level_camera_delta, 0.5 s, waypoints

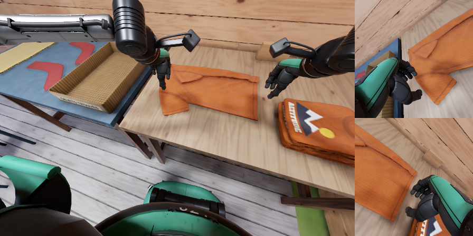R 306 298 300, 0 100 0, 32 0 95, 34, tips 15 22 124, 21 71 125, 4 72 126, -12 72 122, -27 74 109. L -54 275 335, 0 100 1, -11 1 -99, 37, tips 15 -21 124, 21 -73 125, 4 -73 125, -13 -73 122, -28 -76 110. Base. Head 11 46. Camera 1219, -3 84 55, 100 4 0

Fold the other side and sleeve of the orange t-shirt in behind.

R486583482502500500501t500500500i500500500m500500500r500500500l500500500 L503604489502493499501t500500500i500501500m500501500r500500500l501501500 B500500500
